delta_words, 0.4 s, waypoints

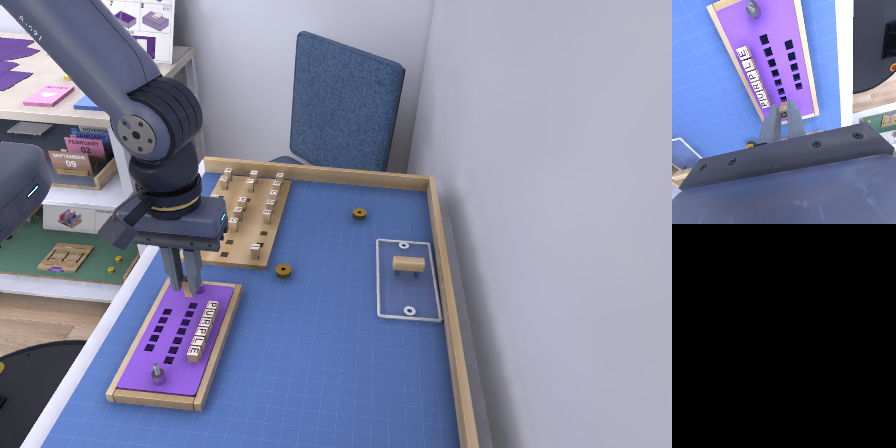R -171 436 448, -1 100 0, -100 -1 8, 12. Base. Camera 518, 3 60 80, 100 -5 0

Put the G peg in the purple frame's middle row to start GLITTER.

R right 1 down 12 near 1 tipaway 0 close 12 B500500500
